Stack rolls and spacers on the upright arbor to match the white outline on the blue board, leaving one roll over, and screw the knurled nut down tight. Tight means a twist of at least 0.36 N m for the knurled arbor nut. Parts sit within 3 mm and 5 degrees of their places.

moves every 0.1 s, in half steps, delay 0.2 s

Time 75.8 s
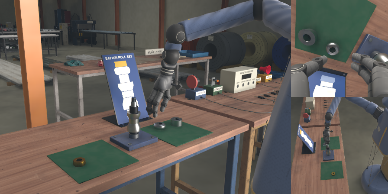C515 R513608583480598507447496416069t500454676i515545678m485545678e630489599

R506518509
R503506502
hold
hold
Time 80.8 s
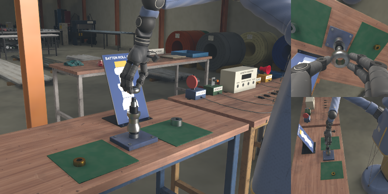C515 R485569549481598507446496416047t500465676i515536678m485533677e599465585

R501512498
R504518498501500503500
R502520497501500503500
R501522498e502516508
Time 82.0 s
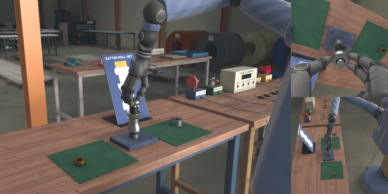C515 R486583549479597507446495416046t500465676i515536678m485532677e598473588

hold
R499498497t500518495m500488497
R499498497500496500500t500509498i500492499m500494499
R499498497500492500500t500499500i500501500m500500501
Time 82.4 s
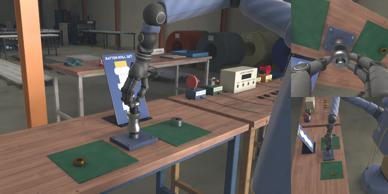C515 R486584549479597507446495416046t500465676i515536678m485532677e598473588

R499498497500492500500t500498500i500502500m500502500
R499496497500492500500t500497500i500503500m500503500
R499488497t500497500i500504500m500504500
R499476497t500491500i500509500m500511500
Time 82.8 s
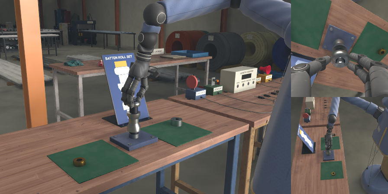C515 R486584549478597506451494413051t500462676i515538678m485534678e599474589

R495456492t500491500
R491442485502498501500i500505500e499470487
R478448474504488498500i500501500e478466479
R466460464503476495500e458472473
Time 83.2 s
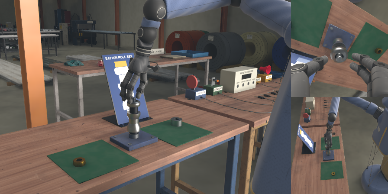C515 R484576548478597506452495412069t500454676i515546678m485544678e599469587

R458484459504468493500
R455500455507466493500
R458514454507464493500
R461522454506462494500
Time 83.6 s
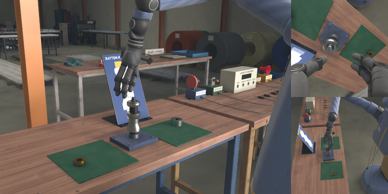C515 R476572540481598505473500404070t500453676i515546678m485545678e587464580

R462526455506464494500e442504472
R466528457504464493500e443504471
R464532456503462495500e443510474
R466534457503462495500e443514474
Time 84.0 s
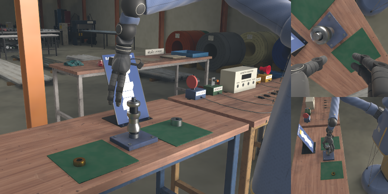C515 R467578530485599504501505400070t500453676i515546678m485545678e574464573

R467536458503464495500e444514472
R469538456503464495500
R470538457503462495500
R471536460503464495500
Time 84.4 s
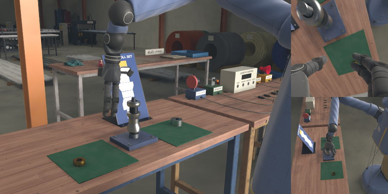C515 R460587521489599503530506405070t500453676i515546678m485545678e561466566

R469538459502464497500
R470538457500464496500
R470538457502462494500
R469538459502462497500e449516458
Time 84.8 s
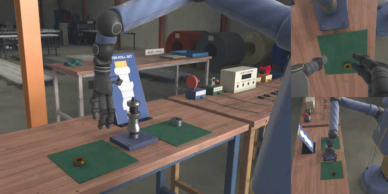C515 R453596513493600502556505417070t500453676i515546678m485545678e549470559

R469540459500462496500e450518459
R471538460500464496500e450520459
R471538460500464496500
R470538457499464497500
